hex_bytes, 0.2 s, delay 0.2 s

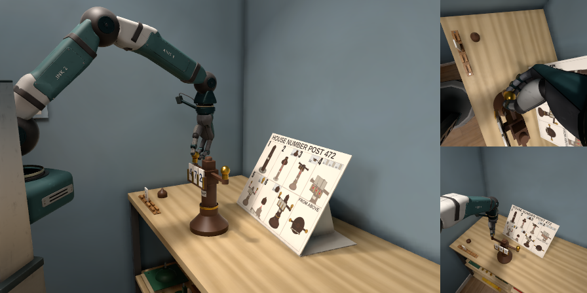R -80 237 1073, -32 79 -52, 41 61 68, 17, tips 15 28 125, 24 60 125, 7 61 125. Base. Camera 1278, 0 19 98, 100 0 0

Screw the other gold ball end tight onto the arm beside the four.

7E77F68047FEB49C5DF99800800800800800800800800800800800800
